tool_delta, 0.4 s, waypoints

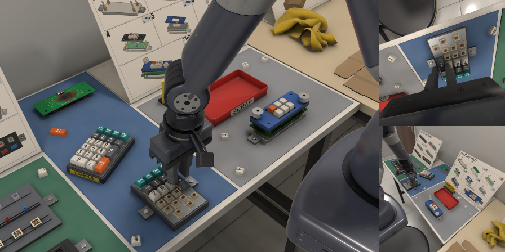R -22 630 577, -8 99 9, -74 0 -67, 19. Base. Camera 1477, 0 66 75, 100 0 0

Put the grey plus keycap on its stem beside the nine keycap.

R499500498501501500510 B500500500
